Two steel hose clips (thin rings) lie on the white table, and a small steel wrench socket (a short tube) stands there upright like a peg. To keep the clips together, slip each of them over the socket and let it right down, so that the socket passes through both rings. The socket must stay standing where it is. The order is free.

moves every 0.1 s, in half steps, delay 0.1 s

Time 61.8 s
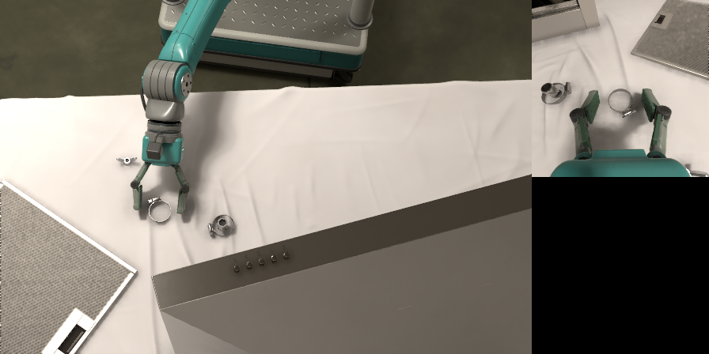C569 R464899382493553416400500508064

R501500502500500500460
R501498502500500500460
hold
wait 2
R506484500
R514468498
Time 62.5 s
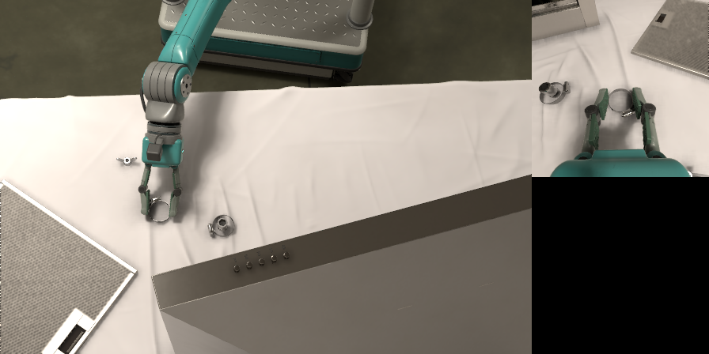C569 R464900381493553416400500508039

R533454493500496500500
R555448489500492500500
R574458484500492500500
R586474481498490501500
R586490481498490501500
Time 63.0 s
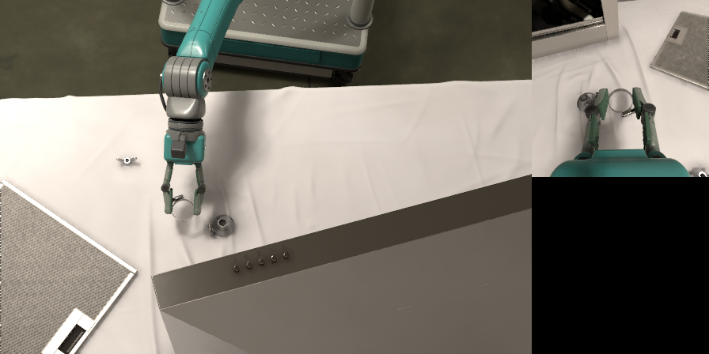C569 R478889378497553416400500503039

R578502483500490500500
R557508489
R536506494499496498500
R516502500
hold
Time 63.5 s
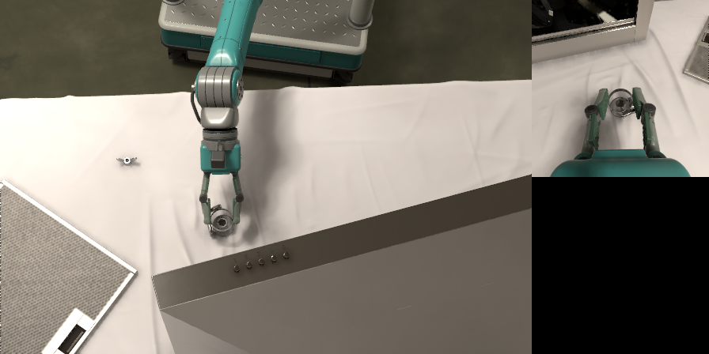C569 R494890374503553415400500497039

hold
hold
R500510500
R498524501
R499526502
R501522504500500500531
